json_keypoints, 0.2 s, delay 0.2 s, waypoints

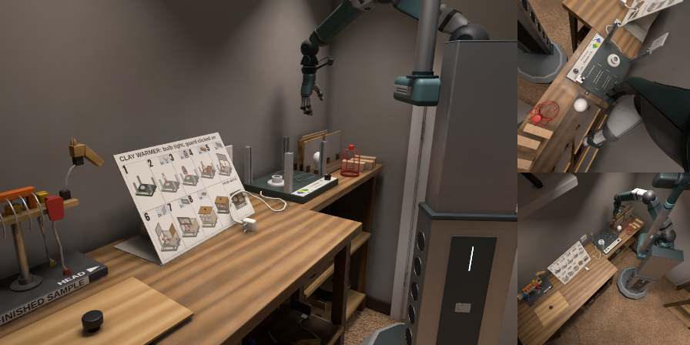R 419 441 314, 44 -41 -80, -59 54 -60, 79, tips 15 0 125, 21 94 125, 4 94 125. Base. Camera -1246 591 471, 96 5 -27, 6 -100 0
{"arm": {"points": [366.2, 490.4, 409.5, 448.5, 414.6, 343.6, 390.1, 468.4, 283.8], "thumb": [15.0, -0.2, 124.7], "index": [20.8, 94.0, 125.3], "middle": [4.1, 94.3, 125.3]}, "base": [0.0, 0.0, 0.000]}

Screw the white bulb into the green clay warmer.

{"arm": {"points": [366.0, 490.3, 369.4, 448.0, 414.2, 303.6, 390.6, 468.7, 243.8], "thumb": [15.1, -0.4, 124.7], "middle": [4.2, 94.0, 125.3]}, "base": [0.0, 0.0, -0.001]}
